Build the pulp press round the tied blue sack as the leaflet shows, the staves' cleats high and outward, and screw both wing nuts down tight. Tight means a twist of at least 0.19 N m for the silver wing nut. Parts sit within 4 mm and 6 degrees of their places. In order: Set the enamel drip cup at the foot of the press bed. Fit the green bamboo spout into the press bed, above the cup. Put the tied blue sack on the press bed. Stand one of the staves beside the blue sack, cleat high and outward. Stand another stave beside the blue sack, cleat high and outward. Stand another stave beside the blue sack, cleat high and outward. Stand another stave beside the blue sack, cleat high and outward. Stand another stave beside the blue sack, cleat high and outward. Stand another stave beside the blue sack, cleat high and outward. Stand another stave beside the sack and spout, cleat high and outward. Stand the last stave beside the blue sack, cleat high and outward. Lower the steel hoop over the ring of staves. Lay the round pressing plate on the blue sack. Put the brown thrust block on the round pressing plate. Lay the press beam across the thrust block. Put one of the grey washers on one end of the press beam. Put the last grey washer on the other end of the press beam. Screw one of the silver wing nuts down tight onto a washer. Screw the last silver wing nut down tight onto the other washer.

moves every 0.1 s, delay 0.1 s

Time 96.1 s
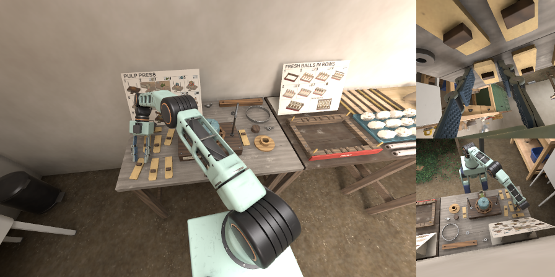C551 R418660349490572431599501487045e480575338

hold
hold
hold
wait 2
R500497500
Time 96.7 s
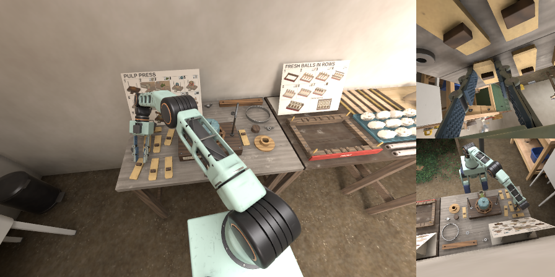C551 R417660349490572431599501487035e480575338

R501493500
R501485500500500499500
R502478500502500498500
R507471501505501496500
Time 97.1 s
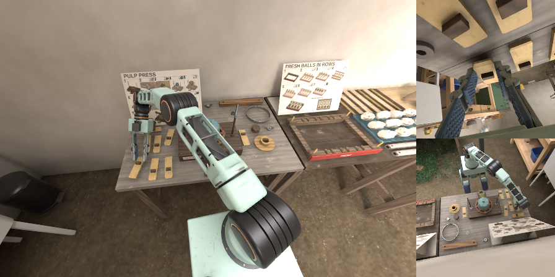C551 R418656349491572432599500487035e480573338

R514465502509503493500
R524463503514505488500
R532463502517506483500e512436472
R539466501519508480500e510440465
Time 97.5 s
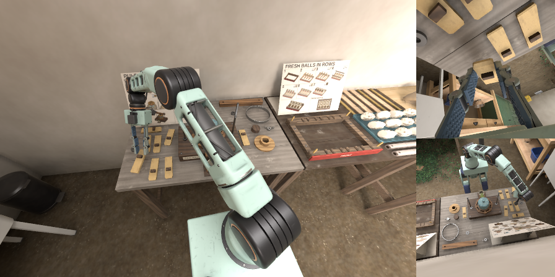C551 R424643350496582442598492482035e483552332

R545470502521509479500
R547473501521510479500
R549474501521511478500
R550475501521511478500
